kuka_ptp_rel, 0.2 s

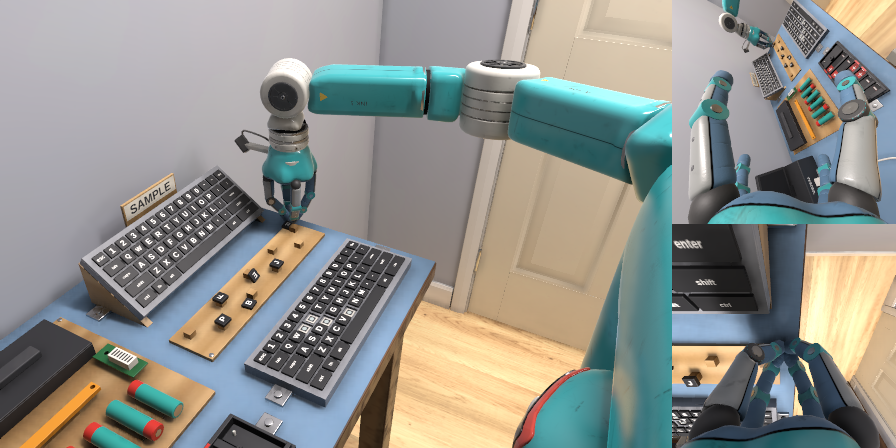R joints 67 55 -58 65 -98 89 -24, 571 -386 20, 0 1 -100, -70 -71 -1, 0, tips 0 -7 124, 7 0 124, 0 7 125, -6 0 125. L joints 43 66 -11 118 -71 67 -130, 438 201 261, 27 -80 -53, -94 -12 -31, 126, tips 0 73 123, 73 0 123, 0 -73 123, -73 0 123. Torso joints 411. Base. Camera 190 218 501, 36 -73 -58, -89 -45 2

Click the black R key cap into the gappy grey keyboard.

R: PTP_REL {A1 0.17, A2 -0.48, A3 -0.12, A4 0.39, A5 -0.13, A6 0.05, A7 0.87}
L: PTP_REL {A1 0.07, A2 -0.02, A3 -0.05, A4 0.01, A5 -0.04, A6 0.00, A7 0.06}
